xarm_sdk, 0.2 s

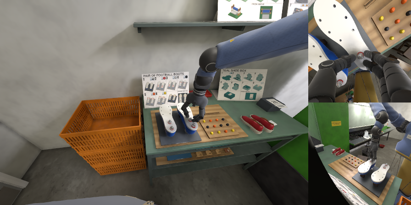R 629 -24 160, 0 0 -100, -19 -98 0, 20, tips 0 -22 177, 15 20 178, -15 21 178. Base. Camera 136 28 638, 72 29 -64, 37 -93 0
arm.set_servo_cartesian([629.4, -24.0, 159.5, 179.9, -0.1, -10.9])
arm.set_gripper_position(109)
arm.move_thumb(0.0, -21.7, 176.7)
arm.move_index(15.2, 20.1, 177.9)
arm.move_middle(-15.2, 20.6, 178.4)
base.move(0.0, 0.0, 0.0)

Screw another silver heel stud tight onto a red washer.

arm.set_servo_cartesian([627.9, -23.8, 159.7, 180.0, -0.1, 13.9])
arm.set_gripper_position(106)
arm.move_thumb(0.0, -21.0, 176.6)
arm.move_index(15.2, 19.8, 177.8)
arm.move_middle(-15.2, 20.5, 178.4)
